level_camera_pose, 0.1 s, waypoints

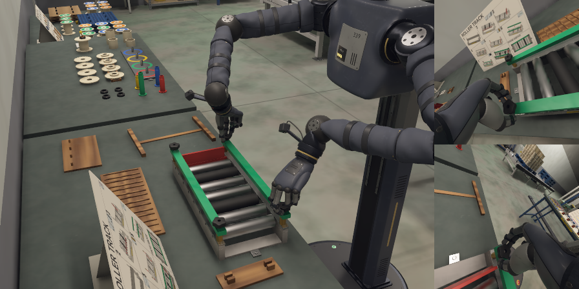R 18 713 1345, 0 100 0, 40 0 92, 30, tips 14 23 125, 23 68 125, 6 67 126, -10 40 66, -21 39 59. L 164 714 946, 0 100 0, 75 0 66, 30, tips 15 -22 125, 24 -67 126, 6 -67 126, -10 -40 66, -21 -39 60. Base. Camera 830, -1 49 87, 100 2 0
R504678586500600500540500592030t500500500i500500500m500500500r500500500l500500500 L541679486500600500575500566030t500500500i500500500m500500500r500500500l500500500 B500500500

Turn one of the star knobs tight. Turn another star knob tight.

R504678586500600500581500558014t502510498i500498500m500495498r500500499l500500499 L541679487501600500598499517013t501485497i499504499m500504498r500500497l500500497
